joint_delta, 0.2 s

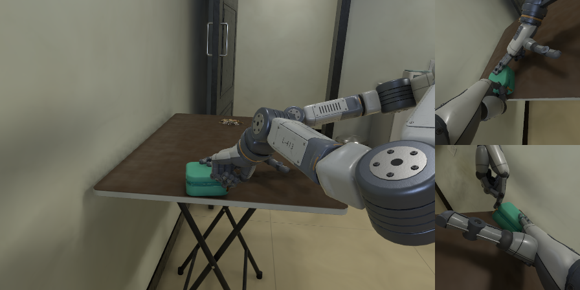R joints 64 -7 -87 39 106 -30 -48, 513 193 -10, 10 25 -96, 30 91 27, 96, tips 122 2 33, 27 154 81, 6 165 85, -9 32 68, -27 32 60. L joints -19 61 8 119 48 -50 12, 407 312 31, 13 4 -99, -97 21 -12, 0, tips 27 -82 90, 19 -97 125, 5 -34 77, -9 -33 67, -19 -35 61. Torso joints 477. Camera -88 765 348, 74 -60 -30, -63 -78 3

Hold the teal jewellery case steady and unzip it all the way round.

R505458477427491458509499t500499499i499490516m499489517r500500500l500500501 L515489480516459486519500t500498498i502500500m500500500r500501501l500500500 T499
